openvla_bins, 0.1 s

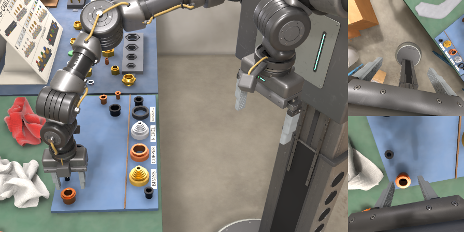R -287 189 1237, -1 76 65, 100 -3 5, 57. L 170 7 855, -2 76 65, -60 -53 60, 110. Camera 1020, 2 -76 -65

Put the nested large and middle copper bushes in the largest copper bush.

127 129 127 128 128 128 131 128 128 128 128 128 128 255
